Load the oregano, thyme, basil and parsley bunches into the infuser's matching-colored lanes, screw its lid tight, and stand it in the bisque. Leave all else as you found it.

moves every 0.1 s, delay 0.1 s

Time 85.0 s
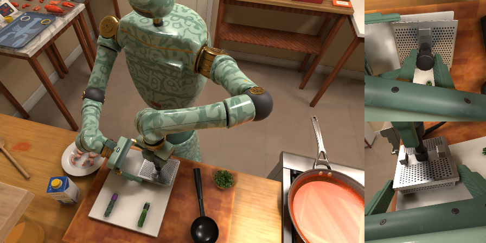C553 R472686341589538477475499403110e402683421 L481675338501600500584499446028e551615353

hold
R490498503
R480495506 L500499500500499500500
R471489508 L500492500500495500500
R467482510 L501484500500489500500
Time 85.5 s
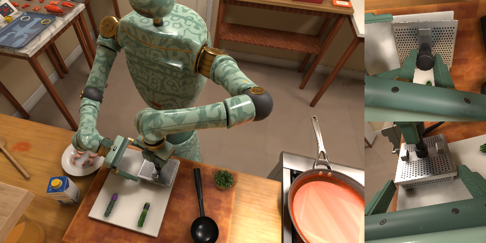C553 R467685342589538477475499403110e399683423 L481675338501600500584499447028e551615353

R469473510 L503474501500483500500
R474466508 L504468501500479500500
R477463507e485485499 L508468499499476500500
R477465507 L514473497499474500500
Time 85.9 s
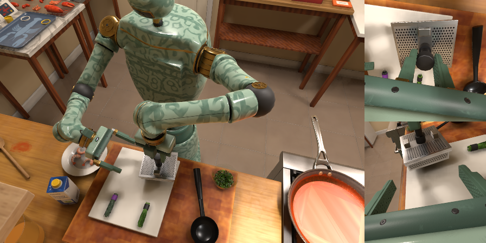C553 R454674345589538477475499403110e389679425 L482665338501600500595499468028e552611355

R481471506 L521480494500473500500
R486477505 L527487493500473500500
R493487503 L534493491500472500500
L537496490500471500500
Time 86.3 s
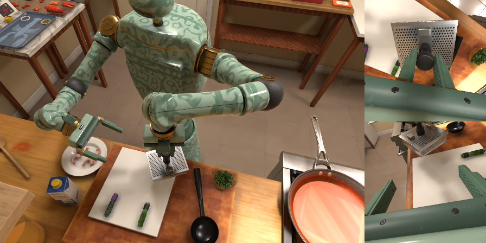C553 R445662347589539477475499403110e384673424 L490656335501600500600499508028e559609358

R501499500 L532497492500475500500
L524498495500482500500
L512498497500490500500
L504499500
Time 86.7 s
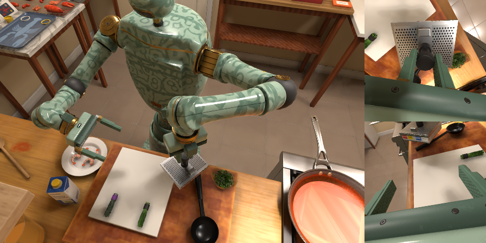C553 R445661348589539477475499403110e383672424 L504655332500600500590500544028e569612362

hold
hold
hold
B501503503
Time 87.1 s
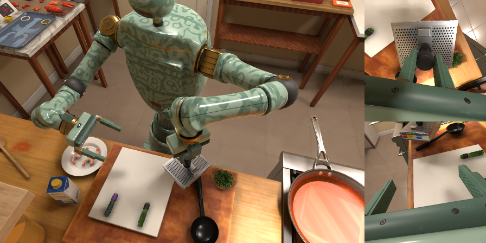C553 R445661348589539477475499403110e383672424 L505655331501600500589499546028e570612362

B502505506
B501504505
L500499500
B501501501
